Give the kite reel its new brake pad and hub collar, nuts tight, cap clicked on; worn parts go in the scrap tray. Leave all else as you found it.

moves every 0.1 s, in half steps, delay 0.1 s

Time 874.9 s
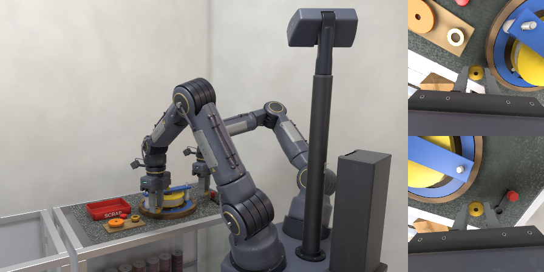C510 R504618572500600500559500581029e574542603 L462621533500600500560500580028e496517478

R516540495500558500500e498496496 L511524481500556500500
R510540497500530500500e492508503 L507528491500528500500
R504538498500512500520 L504536498500510502520
R502524498 L502524498
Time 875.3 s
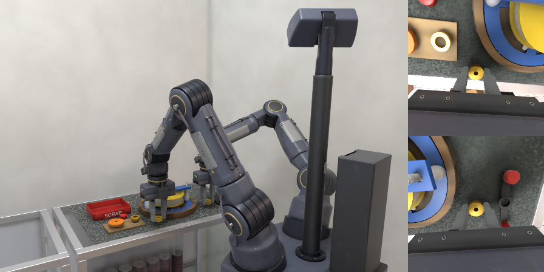C510 R507627572501600500584499554029e574541602 L464627530500600500584500554028e494518476

R502508498
L502498498
hold
hold
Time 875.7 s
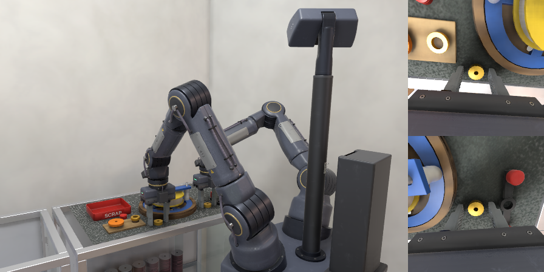C510 R507629571501600500584499554049e573542602 L464629530500600500584500554048e493519477

R502494500
R502478500 L502496500
R500454498500496502500 L502490500
R488420497500482502500 L502486500
R472398496500462500500e497490488 L502482498
